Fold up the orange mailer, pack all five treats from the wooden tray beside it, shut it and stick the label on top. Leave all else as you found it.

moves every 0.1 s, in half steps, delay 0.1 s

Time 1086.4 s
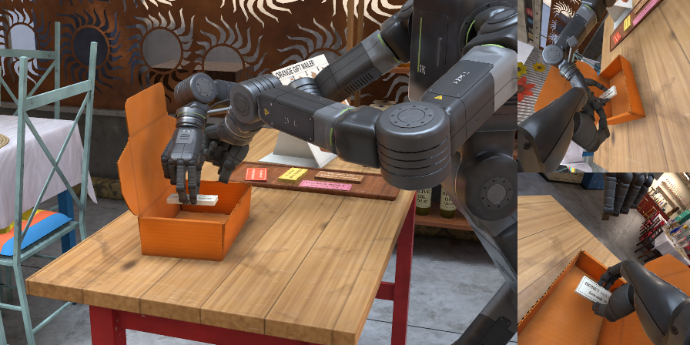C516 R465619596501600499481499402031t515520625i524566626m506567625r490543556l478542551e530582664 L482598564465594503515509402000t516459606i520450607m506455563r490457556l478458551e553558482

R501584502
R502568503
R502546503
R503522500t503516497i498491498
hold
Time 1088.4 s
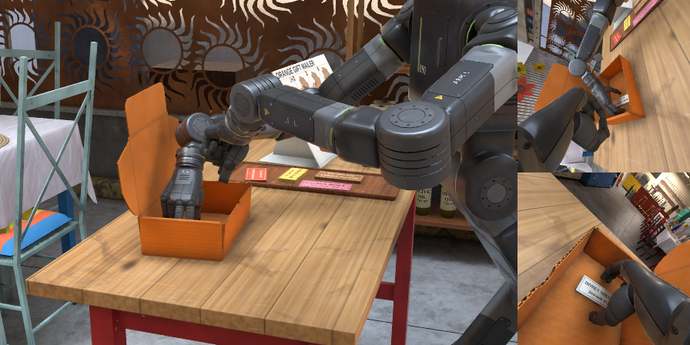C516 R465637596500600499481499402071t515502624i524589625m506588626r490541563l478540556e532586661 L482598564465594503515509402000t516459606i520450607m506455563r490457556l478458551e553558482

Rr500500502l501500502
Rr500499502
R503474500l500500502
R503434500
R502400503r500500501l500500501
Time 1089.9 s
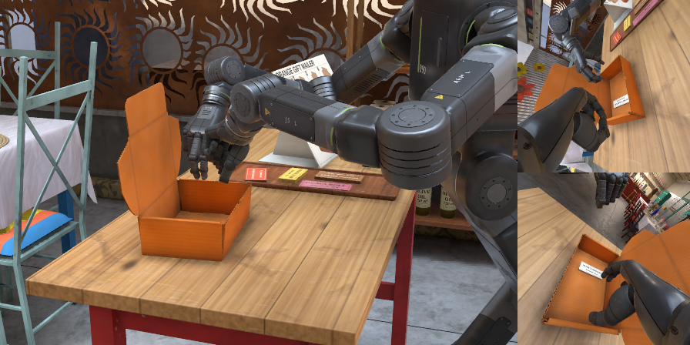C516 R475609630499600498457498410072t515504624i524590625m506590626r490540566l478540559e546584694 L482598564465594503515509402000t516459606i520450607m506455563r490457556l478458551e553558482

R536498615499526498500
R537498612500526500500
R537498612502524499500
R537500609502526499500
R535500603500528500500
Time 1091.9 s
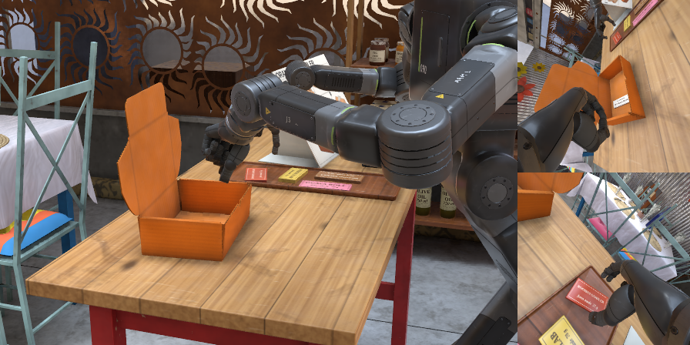C516 R501621707499600500400499503072t515504624i524590625m506590626r490540566l478540559e603578718 L483598565465594503515509402000t516459606i520450607m506455563r490457556l478458551e553558482

hold
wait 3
R499496496
hold
hold
hold
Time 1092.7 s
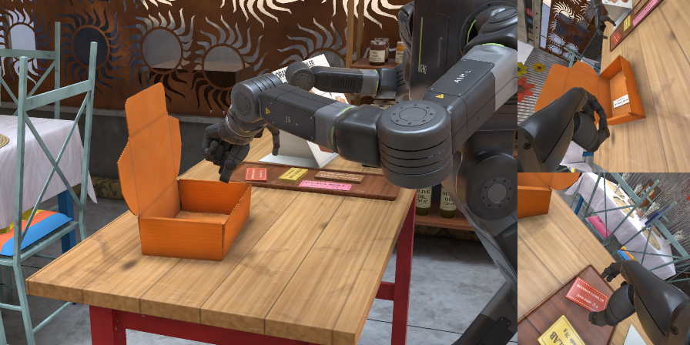C516 R500621707499600500400499503072t515504624i524590625m506590626r490540566l478540559e602578718 L483598565465594503515509402000t516459606i520450607m506455563r490457556l478458551e553558482

R496526495500502500500
R491554494
R491564494
R493552497
R498540497
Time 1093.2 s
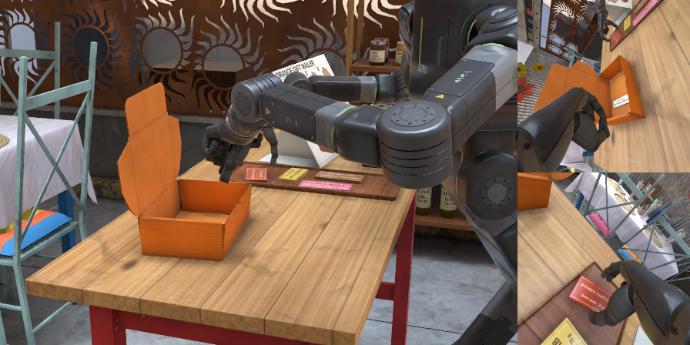C516 R499631706499600500400499503072t515504624i524590625m506590626r490540566l478540559e601582715 L483598565465594503515509402000t516459606i520450607m506455563r490457556l478458551e553558482

R500530497
R500516497
hold
R500498500
hold
R502498499
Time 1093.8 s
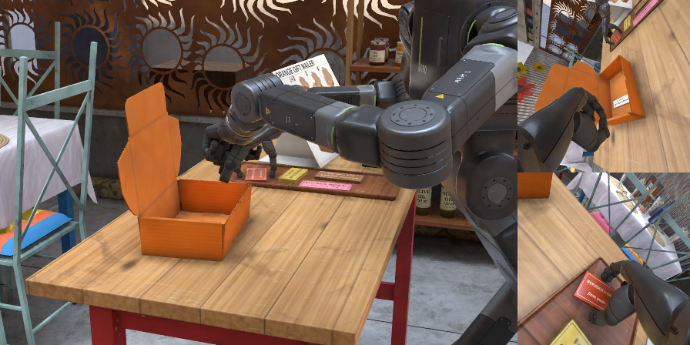C516 R499636706499600500400499504072t515504624i524590625m506590626r490540566l478540559e601584714 L483598565465594503515509402000t516459606i520450607m506455563r490457556l478458551e553558482

hold
Rt500503500i500497500m500497500
Rt500505500i500495500m500495500
Rt500505500i500495500
Rt500505500i500495500m500495500
Rt500505500i500495500m500495500
Rt500505500i500495500m500495500
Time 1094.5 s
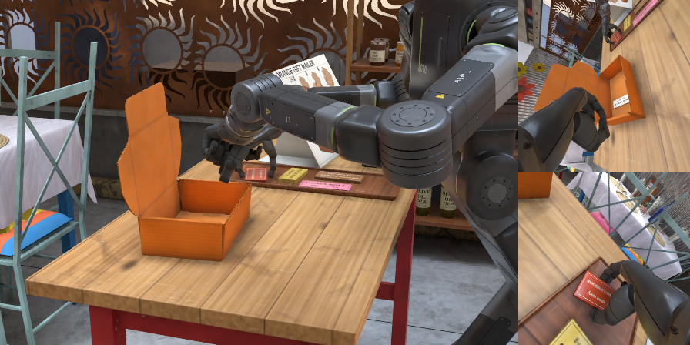C516 R499636706499600500400499504060t515509624i524583625m506584626r490540566l478540559e601583714 L483598565465594503515509402000t516459606i520450607m506455563r490457556l478458551e553558482

Rt500505500i500495500m500495500
Rt499500500i500499500m500494500
Rt500504500i500499500m500498499
Rt500513499i500495499m500496498r500500498l501500499
Rt501521498i499491499m500493498r500500497l501500497
Rt501522497i499491499m500491498
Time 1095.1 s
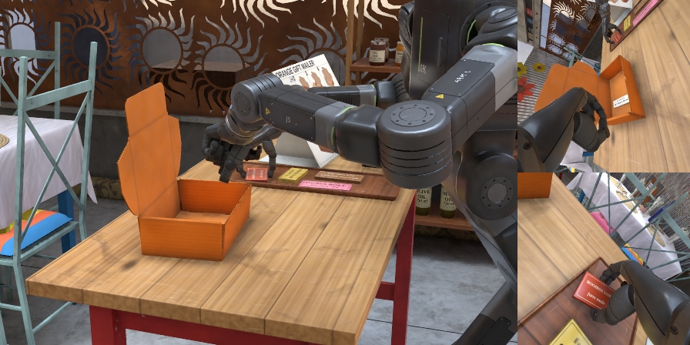C516 R499636706499600500400499504054t515511624i524580625m506580625r490540565l479540559e601583714 L483598565465594503515509402000t516459606i520450607m506455563r490457556l478458551e553558482

Rt502522497i499489499m500489498r500500497
Rr500500497l501500498
R499494498l501501498
R499486498r500500497l500501498
R499470498
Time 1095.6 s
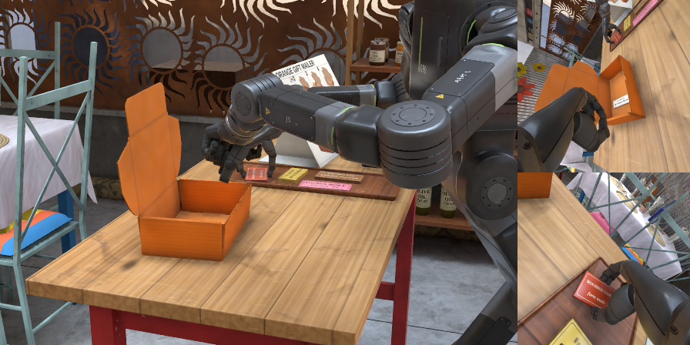C516 R499636706499600500400499503053t515512624i524579625m507580625r490540561l479540554e601583714 L483598565465594503515509402000t516459606i520450607m506455563r490457556l478458551e553558482

R502456499r500501497l500500498
R502444499
R500432497r500501498l500501498
R499438498
R500464497m499490498r500501498
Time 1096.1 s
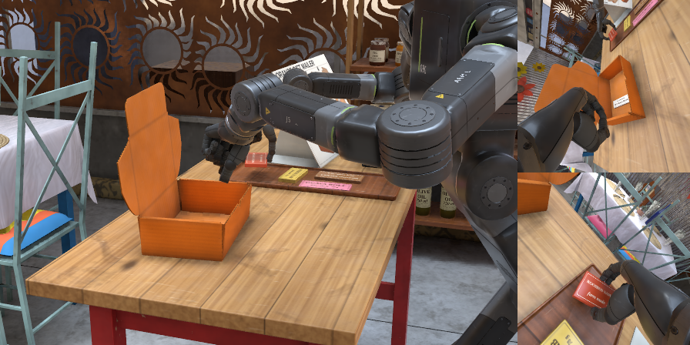C516 R499622706498600500400498504053t515512624i524579625m507580625r490541557l478541552e601579718 L483598565465594503515509402000t516459606i520450607m506455563r490457556l478458551e553558482

hold
hold
hold
hold
R494470478500486500500
R487446458500472500500t501519498i499491499m500491499r499501500l500500499
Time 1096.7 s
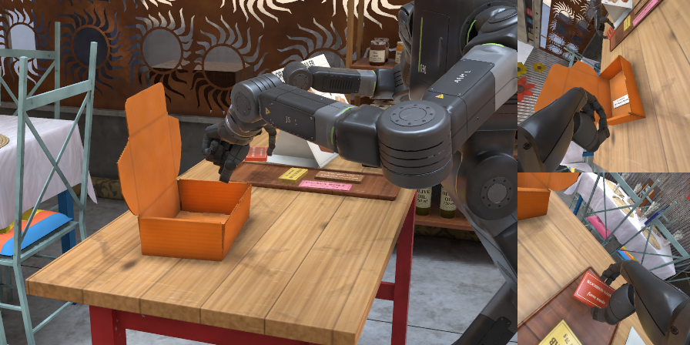C516 R499620705499600500400499501053t515512624i524579625m506580625r490542556l478542551e600577719 L483598565465594503515509402000t516459606i520450607m506455563r490457556l478458551e553558482

R482442444501462502500t501517498m500492499
R482460441500460500500i499492499
R483476439498458501500t501516498
R481484440498458501500m500493498
R483490439498458501500t501515498
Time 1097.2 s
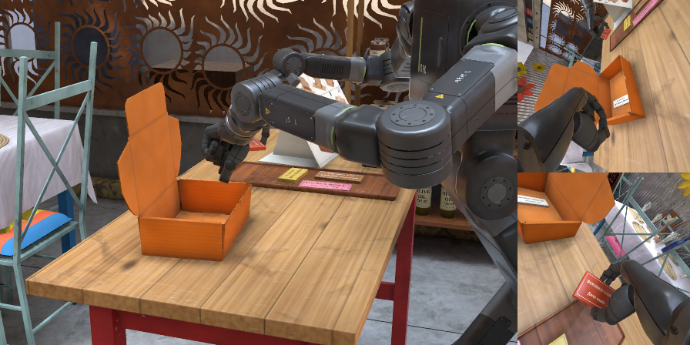C516 R494611691498600500406498467053t515511624i523579625m506580626r490543556l478542551e591570724 L482598565465594503515509402000t516459606i520450607m506455563r490457556l478458551e553558482

R481490440500460500500i500493499e453496500
R481492437500460500500m500493499
R480492435498460501500t501515499
R479492431498462501500
R478492422498462501500
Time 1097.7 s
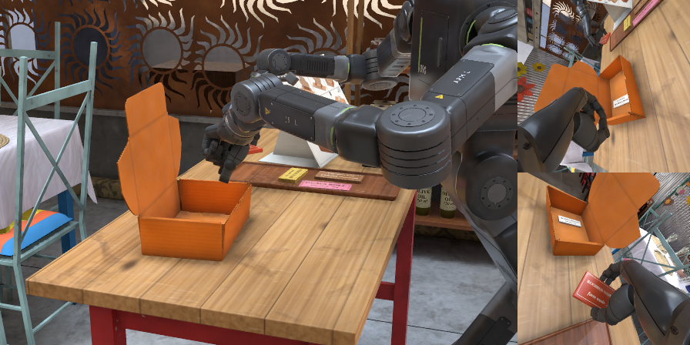C516 R489610675498600499422498437053t515511624i524579625m506580625r490543556l478542551e578571722 L482598565465594503515509402000t516459606i520450607m506455563r490457556l478458551e552558482

R475494414500466500500
R473496406500468500500
R471496400500472500500
R470496394500474500500
R470496391500474500500
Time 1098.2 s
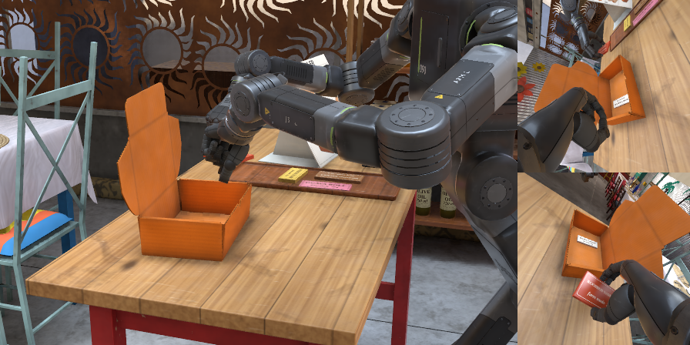C516 R481609652499600499442498419053t515511624i524579625m506580625r490543556l478542551e560579710 L482598565465594503515509402000t516459606i520450607m506455563r490457556l478458551e552558482

R470496388498474501500
R469496386498476501500
R469496386500476500500
R469498386500476500500
R469498386501476502500
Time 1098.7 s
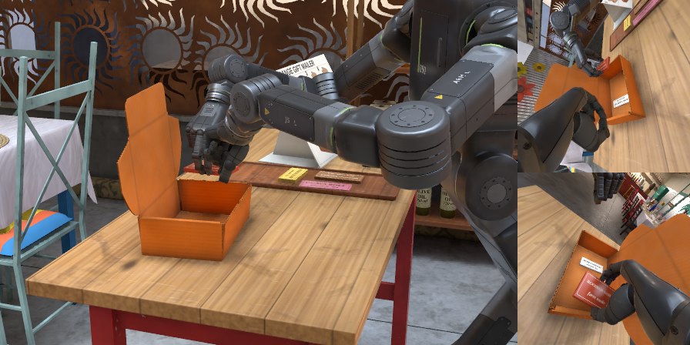C516 R473609624500600498461499408053t515511624i524579625m506580625r490543556l478542551e541582690 L482598564465594503515509402000t516459606i520450607m506455563r490457556l478458551e553558482

R469498389500476503500
R470500394498478501500
R473514406498480501500
R481530423500484500500
R489552451501490502500
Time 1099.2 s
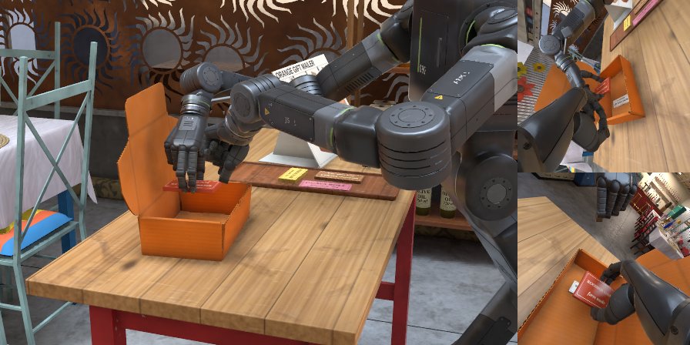C516 R466612600501600499478499402053t515511624i524579625m506580625r490543556l478542551e529580669 L482598564465594503515509402000t516459606i520450607m506455563r490457556l478458551e553558482

R494568472498494501500
R499580491
R500580500
R502566503
R501548502
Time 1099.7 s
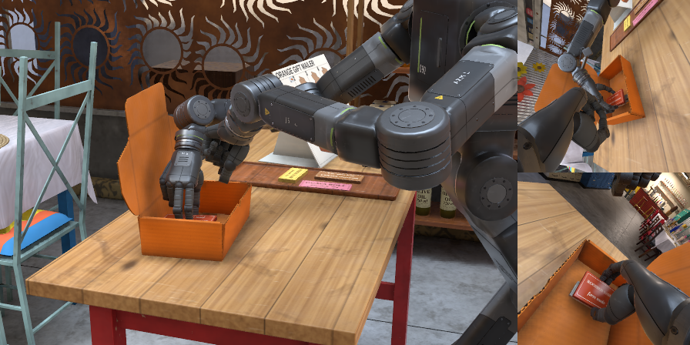C516 R465630596501600498481498402053t515511624i524579625m506580625r490543556l478542551e531585663 L482598564465594503515509402000t516459606i520450607m506455563r490457556l478458551e553558482

R501524502501500502500
hold
R503498500
hold
hold
hold
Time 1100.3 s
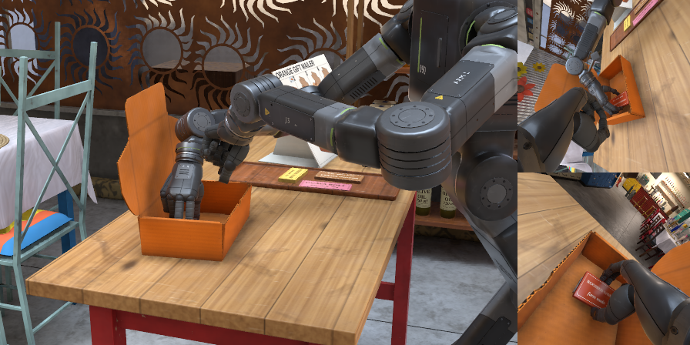C516 R465634596500600499481499402053t515511624i524579625m506580625r490543556l478542551e532585662 L482598564465594503515509402000t516459606i520450607m506455563r490457556l478458551e553558482

hold
R504498505
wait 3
Rt501511499i499495500m500495499
Rt500504500i500498500m500498500
R503496500t500499500i500501500m500501500
